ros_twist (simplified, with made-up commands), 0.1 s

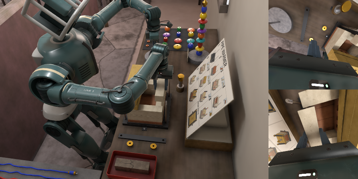R 466 11 155, 0 0 -100, -100 1 0, 39. L 405 264 202, 1 0 -100, 16 -99 0, 0. Base. Camera 572 -861 955, -20 71 -68, 98 19 -9

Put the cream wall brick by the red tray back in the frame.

right_twist: {linear: {x: 0.000, y: 0.001, z: -0.009}, angular: {x: 0.00, y: 0.00, z: 0.00}}
right_gripper: {position: 0.025}
left_twist: {linear: {x: 0.000, y: 0.000, z: 0.000}, angular: {x: 0.00, y: 0.00, z: 0.00}}
left_gripper: {position: 0.000}
cmd_vel: {linear: {x: 0.000, y: 0.000}, angular: {z: 0.00}}
